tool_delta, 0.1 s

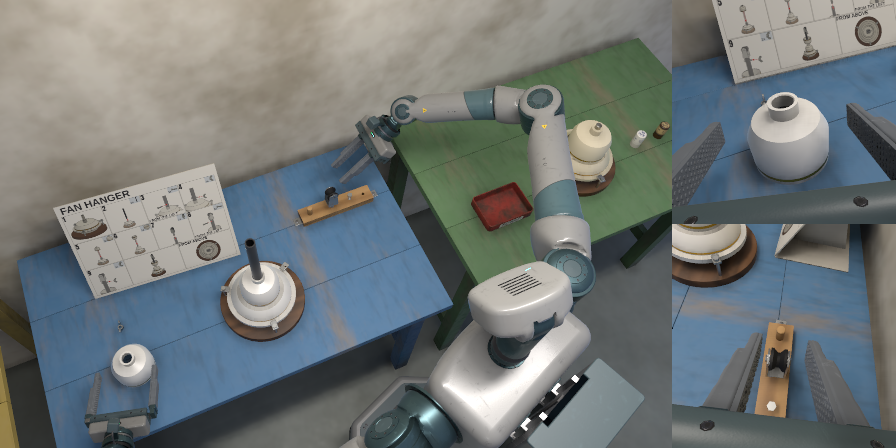R 37 1466 973, -65 71 -28, -40 0 92, 45. L -499 1568 426, -14 34 93, 99 0 15, 128. Base. Camera 1655, 1 88 48, 100 -2 0

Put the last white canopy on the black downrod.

R500500500500500500500 L481501530500500500500 B500500500
